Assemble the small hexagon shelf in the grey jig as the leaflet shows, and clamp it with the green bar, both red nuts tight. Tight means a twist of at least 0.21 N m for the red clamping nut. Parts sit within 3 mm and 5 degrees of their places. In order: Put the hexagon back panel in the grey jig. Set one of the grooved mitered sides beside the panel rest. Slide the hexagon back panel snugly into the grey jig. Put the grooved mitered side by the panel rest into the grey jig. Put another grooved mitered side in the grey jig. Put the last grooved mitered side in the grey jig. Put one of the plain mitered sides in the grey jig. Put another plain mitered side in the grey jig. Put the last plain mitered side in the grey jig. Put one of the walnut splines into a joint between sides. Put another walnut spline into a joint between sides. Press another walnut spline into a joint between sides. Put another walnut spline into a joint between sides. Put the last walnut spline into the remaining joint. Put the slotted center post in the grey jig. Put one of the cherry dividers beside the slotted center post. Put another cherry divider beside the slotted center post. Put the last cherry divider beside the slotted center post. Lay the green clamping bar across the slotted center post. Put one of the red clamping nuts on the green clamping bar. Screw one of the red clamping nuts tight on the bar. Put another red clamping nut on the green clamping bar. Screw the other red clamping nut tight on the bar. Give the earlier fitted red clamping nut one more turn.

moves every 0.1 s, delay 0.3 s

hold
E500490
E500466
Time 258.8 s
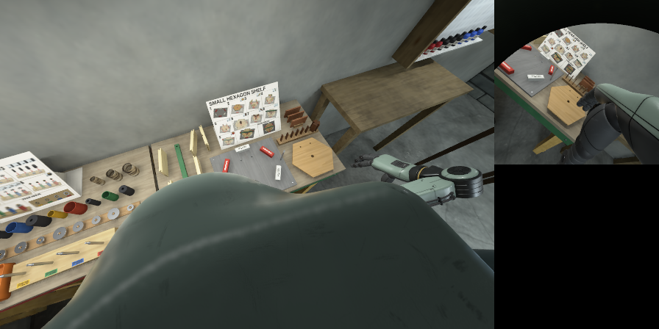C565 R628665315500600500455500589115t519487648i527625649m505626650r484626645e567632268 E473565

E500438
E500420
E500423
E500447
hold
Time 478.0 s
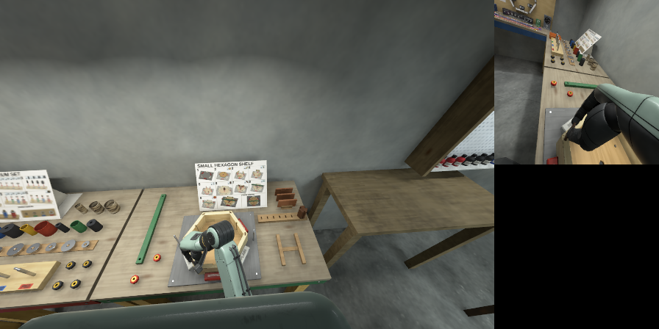C542 R447685313492598480412503548001t521542648i522570650m509554576r487552567e509669244 E586542

R501516499
R501513499500500499500t501513496i501488496
R500508500t500504499i500496499
Rt500499500i500501500
hold
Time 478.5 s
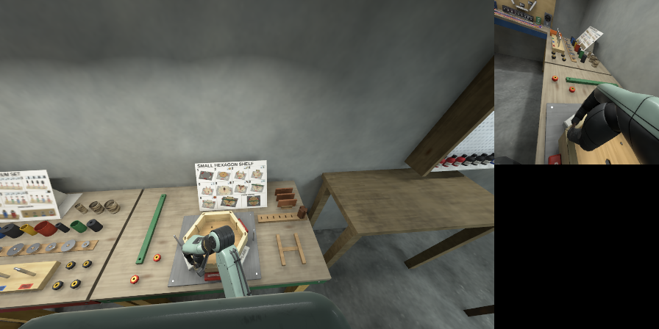C542 R447694313492598480412503548001t521542648i522570650m509554576r487552567e511669240 E586542

Rt501499500
Ri500501500
Rt500497500i500503500
hold
Rm500500501r500500501
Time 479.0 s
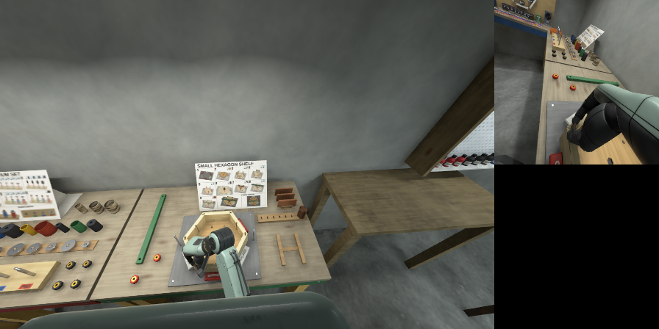C542 R447697313493598480412504548004t520540648i522572650m509554576r487552567e511669240 E586542

Ri499501500m500501504r500498506
Rt499499500i499501500m500498508r500496508
Ri499501500m500496507r500497508
Rm499498507r500499506
Rm499500506r500500504
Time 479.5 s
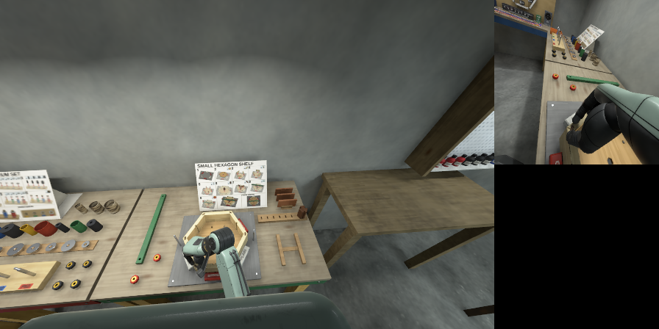C542 R447696313493598480412504548009t520537648i521575650m509555578r487550570e511669240 E586542

Rr500500503
R500499500t500498500i500502500
R501497501t500495500i499505500
R504493502500501500500t500491500i499508500m500500501
R513487507501506500500t500489500i499511500
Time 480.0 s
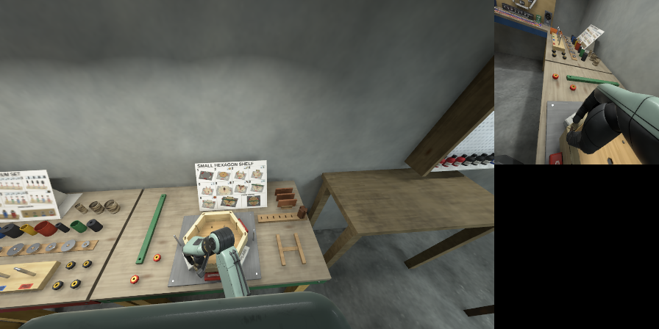C542 R447696313493598480412504548009t520536648i521576650m508552588r487548579e511669240 E586542

R524483513501511500500t500489500i499512500
R536487518501515500500t500489500i499512500
R544494521502518499500
R547499523502520498500
R548501524501521497500i500501500
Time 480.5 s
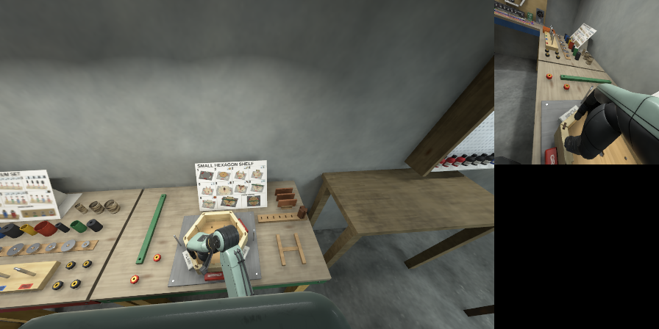C542 R453691317491598481417503555026t519525649i520588650m508552590r487548579e512669240 E586542

R548502525502521497500
R548502525502521497500
R548502525501521497500
R548503525501521497500
R548503525502522497500
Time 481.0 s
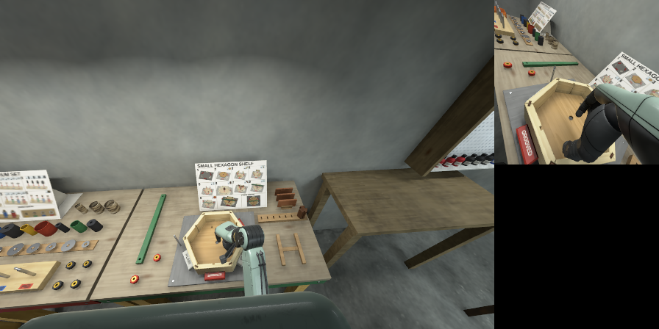C542 R478690330487599489443502582037t520517649i519595650m508552590r487548579e514670236 E586542

R548503525502522497500
R548504525501521497500
R548504525501521496500
R548503526501521496500
R547503525500521497500
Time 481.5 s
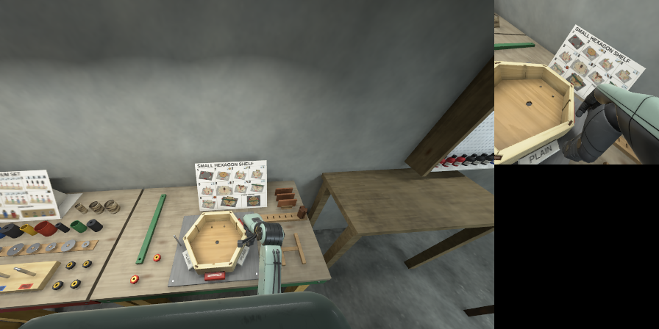C542 R508691345487599496485502599038t520517649i519595650m508552590r487548579e515669241 E586542

R548503526500522497500
R548503526500522496500
R548503526500521496500
R548503525500521496500
R547502525500521496500
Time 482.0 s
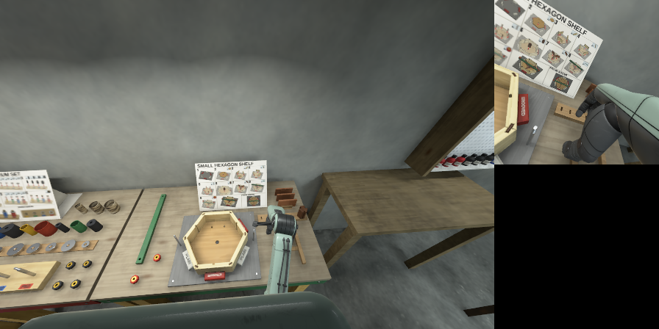C542 R535693359491600500526502597038t520517649i519595650m508552590r487548579e519668253 E586542

R547501526500521497500
R547501526499522497500
R547501526499521497500
R543501524499519497500
R537501521499517497500t500502500i500498500
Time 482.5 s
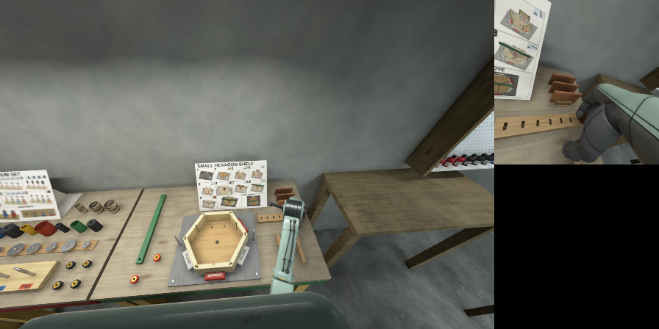C542 R561694373496600501562502579038t520517649i519595650m508552590r487548579e525662270 E586542

R525500514500512497500t500503500i500497500
R513499508500506498500t500509499i501491499m500500497r500501498
R505500503t500502500i500498500m500501500r500500501
R501500501501501499500t500499500i500501500m500500501r500500501
Rm500500502
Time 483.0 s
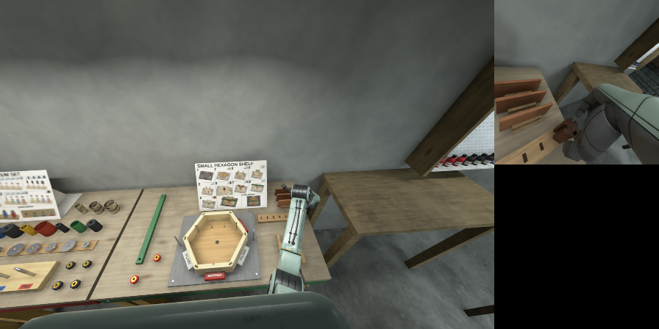C542 R580695383499600500582501558035t520519649i519594650m508552590r487548579e531655282 E586542

hold
hold
R501506500
R501512499
R501514499
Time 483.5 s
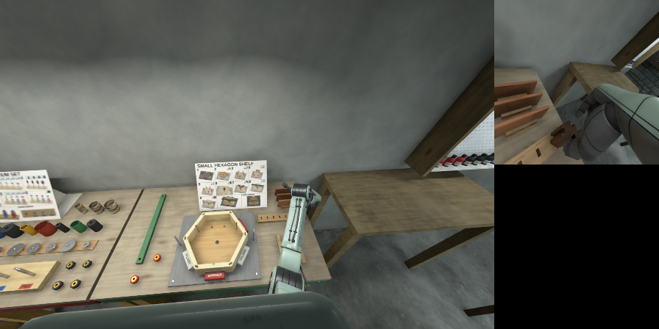C542 R581695384500600500583500556034t520520648i520593650m508552590r487548580e531655284 E586542

R500513500500501500500t500502500i500498500
R500512500t500506500i500495500
R500510500500500500500t500509500i500491500
R500506499t500510500i500490500
Rt500505499i500494499m500500499r500500499
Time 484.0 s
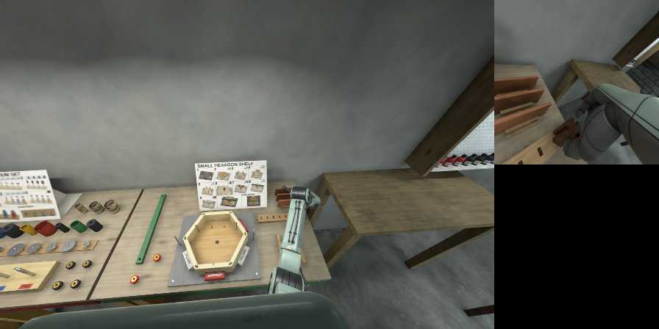C542 R582701384500600500583500555033t520520648i520592650m508552590r487548580e531655283 E586542

Rt501512498i502487497m500500496r500500497
Rt501521495i503479494r500500496
R500500500t502523494i504478494m500500496
Rt502525493i503476493m500500496r500500496
R500499500m500500496
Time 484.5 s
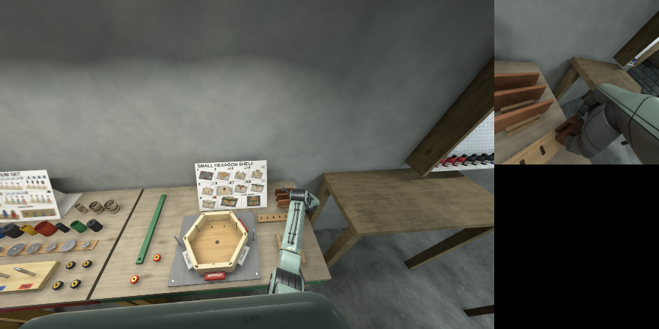C542 R582703384500600500583500555020t520528648i520583650m508552587r487548578e531655283 E586542

R500497500i503476493m500500496r500500497
R500492500m500500496r500501497
R499482499500499500500
R495472498500497500500m500500496r500501497
R485464495500493500500
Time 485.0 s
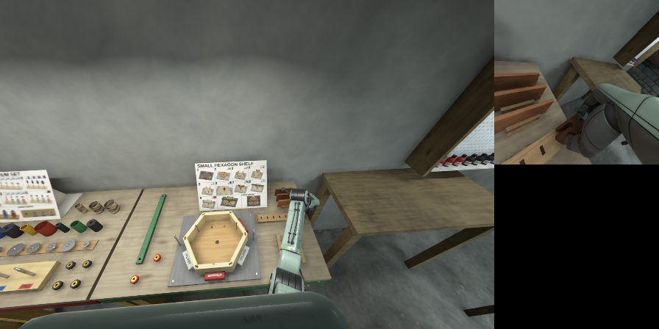C542 R582703384500600500583500555019t520530648i520583649m508553581r487548573e531655283 E586542

R474460492500487500500m500501497r500501497
R462459488499481500500
R453461485499477500500
R450470483499475501500m500501500r500502499
R449480483499474501500
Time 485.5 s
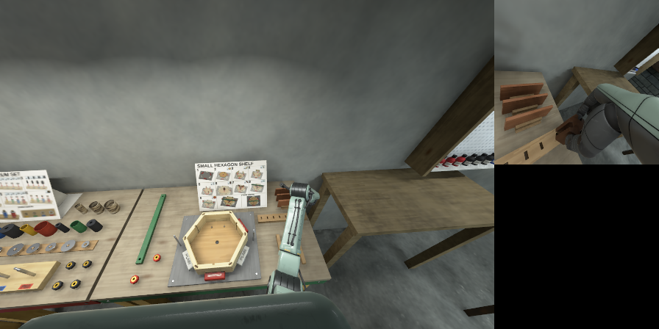C542 R573685381501600501574499567019t520530648i520583649m508553576r487550569e528657279 E586542

R449489484499473501500
R449496484499474501500
R448500483499474501500
R448501483499474501500
R449501483499474502500
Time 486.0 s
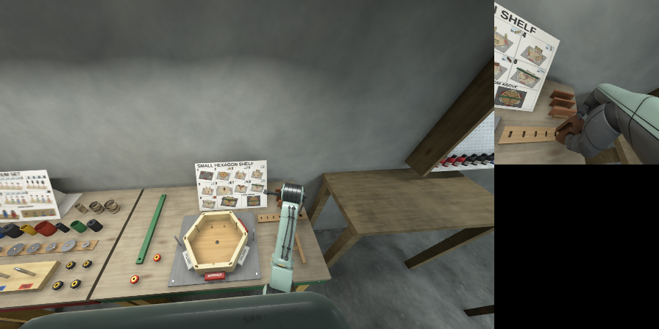C542 R546672372501600500534499594020t520530648i520583649m508554576r487552567e522662271 E586542

R448500484500473502500
R448500484500473501500
R449500483499474501500
R449500483499474501500
R448501483499474501500
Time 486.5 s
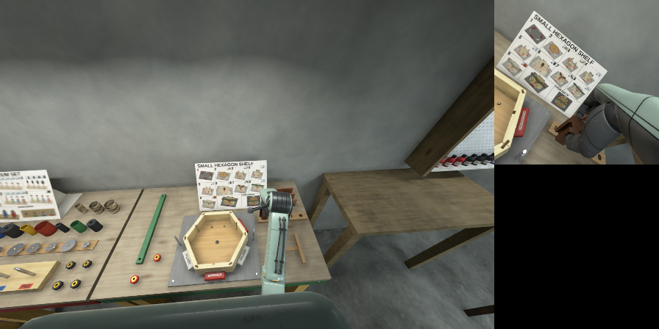C542 R517672363501600501485499599019t520530648i520582649m508554576r487552567e517665264 E586542

R448502484499474501500
R448505483499474502500
R448510484500474502500
R449517484500474501500
R454523485499477501500
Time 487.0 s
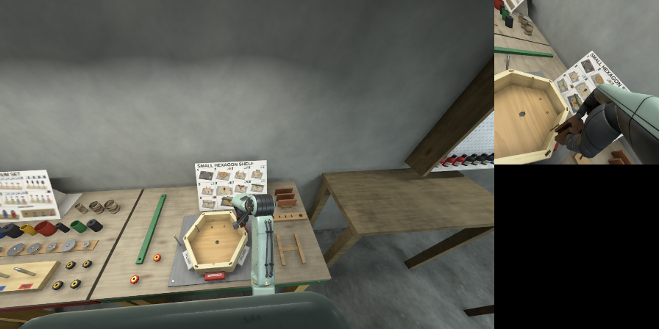C542 R489673354501600500440501580019t520530648i520582649m508554576r487552567e512665263 E586542

R461526487499480501500
R474523491500486501500
R486518495500493501500
R494512498
R498506499
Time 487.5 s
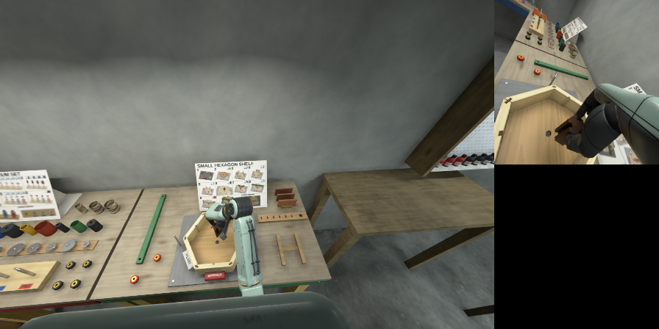C542 R466683347501600500413501550019t520530648i520582649m508554576r487552567e509665262 E586542

R500502500500500501500
hold
hold
hold
R500508499
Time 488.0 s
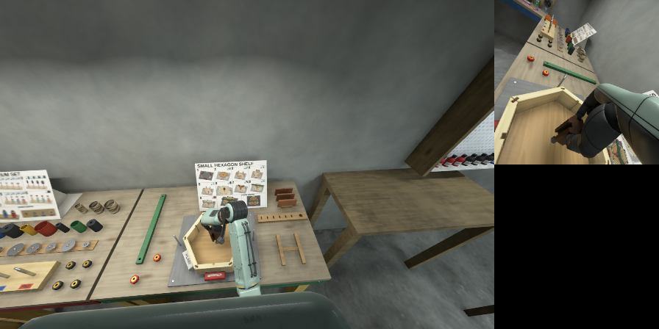C542 R462688346500600500410500544019t520530648i520582649m508554576r487552567e508666260 E586542

R500516499
R501519500501500501500
R501520500
R501518500
R500514500
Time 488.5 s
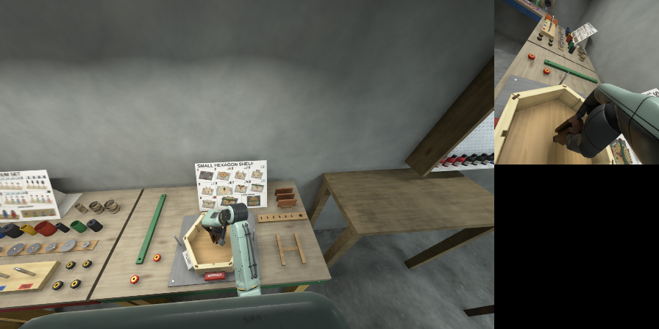C542 R462693346500600500410500544019t520530648i520582649m508554576r487552567e509666258 E586542

R500511500
R500508499
R500506499
R500506500
hold
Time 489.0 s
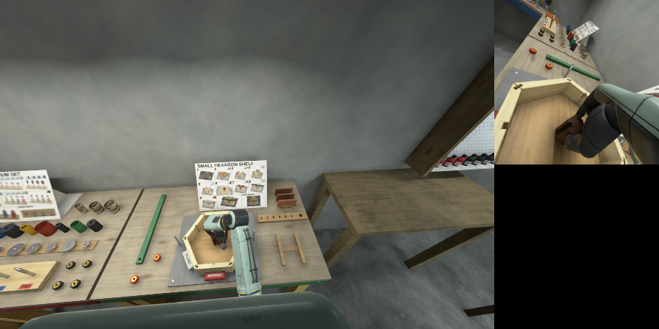C542 R463702345499600501410499544019t520530648i520582649m508554576r487552567e510667255 E586542

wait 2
Rt501512497i502488497
Rt500501500i500500501
Rt500499500i500501500
hold
Rt500499500i500500499
Ri500501500
Rt500495500i500504500m500500501r500500501
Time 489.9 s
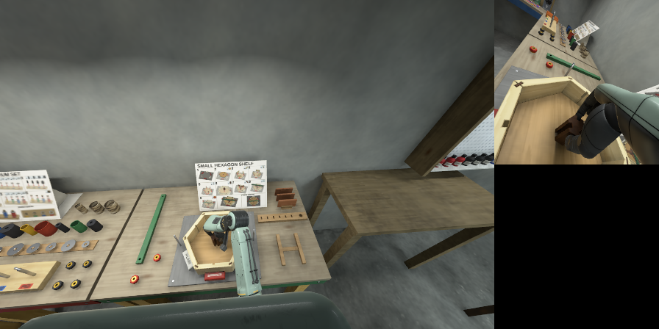C542 R463703346499600501410499544022t519528648i520585650m508554576r487552567e510667255 E586542

Rt500491500i500509500m500499506r500498505
Rt500492500m500500507r500499506
Rt500496500i500504500m500500507r500499506
Rm500500507r500499506
Rm500499506r500498505
R500494500r500498505
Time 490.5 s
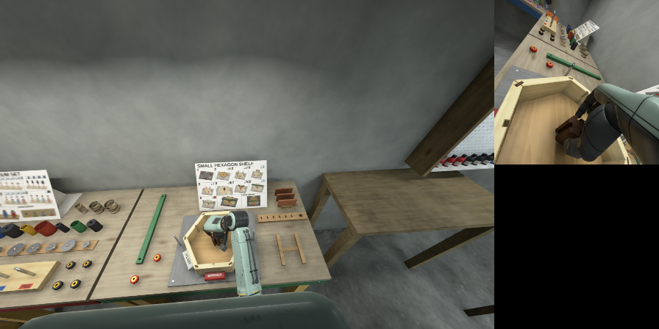C542 R463703346499600501410499544035t519519648i520593650m508554582r487551572e510667255 E586542

R500484500m500499502
R500479500
R500479500
R500484500
hold
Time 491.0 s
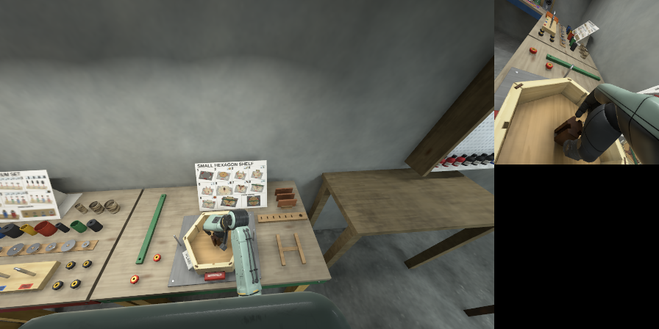C542 R463699346499600501410499544034t519519648i520593650m508553589r487548579e509667256 E586542

hold
R500500500
hold
Rt500499501i500501501m500500501
Rt500493502i502510502m499501514
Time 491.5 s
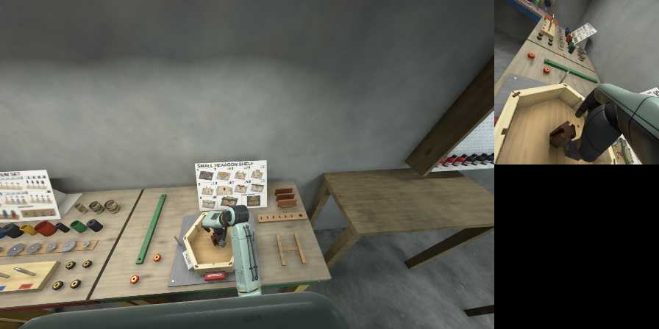C542 R463694346499600501410499544034t519519648i520593650m508552589r487548580e509667257 E586542

Rt500481502i505521502m498512538
Rt500474499i507523500m499546555
Rt500476497i507518498m501569544
Ri507513497m502552521
Ri504508498m502530502
Rm501513500
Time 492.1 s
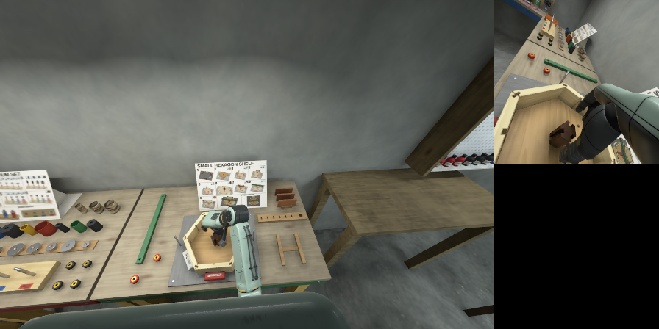C542 R463694346499600501410499544080t519498650i525615651m506578640r487548580e509667257 E586542

hold
R501500500t500506501i500495501m500494501
R503499502500501500500t500510501i500491501m500488500
R508498506501502500500t500512501i500489501m500489500
R518495515501505499500t500511500i500490500m500492500
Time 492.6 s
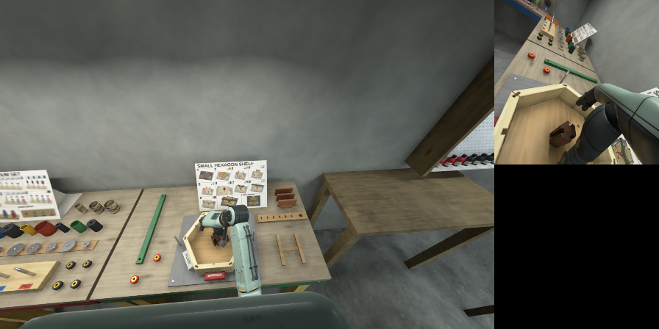C542 R463694346499600501410499544115t519488648i530626649m508625650r487548580e509667257 E586542

R528491523501509499500t500511500i500490500m500491500
R536486529502511499500t500511500i500489500m500489500
R540482532502512498500t500511500i500489500m500489500
R541478533502513498500t500511500i500489500m500489500
R541475534502513498500t500510500i500489500m500489500
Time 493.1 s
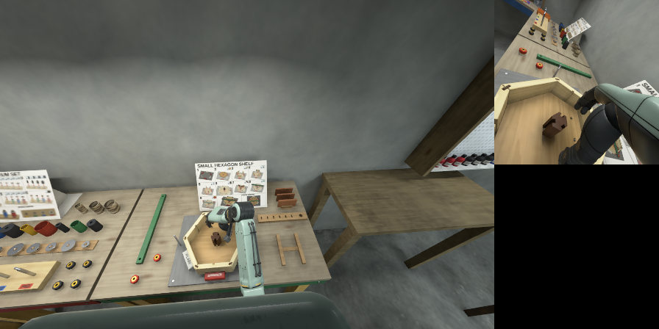C542 R473691354500600503415499553084t519505649i530609650m508608650r487548580e511665262 E586542

R542474534502513497500t500510500i500489500m500489500
R542475533502513497500t500509500i500489500m500489500
R541476534502513497500t500509500i500489500m500489500
R541477534502513497500t500509500i500489500m500493500
R541481534502513497500t500509500i500494500m500494500
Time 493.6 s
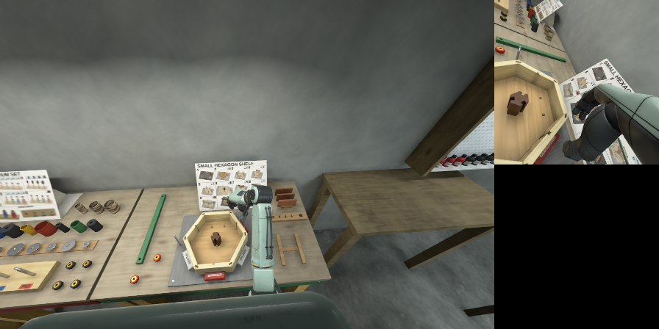C542 R494679370504600505429499570054t519520649i530593650m508592650r487548580e515661273 E586542

R541486534501513497500t500503500i500496500m500496500
R541491533501512497500t500504500
R541494533502512497500t501505499i500496499m500497499r500500499
R541498534502513497500t500501500i500499500m500499500r500500501
R541502534502513497500t500501500r500500501
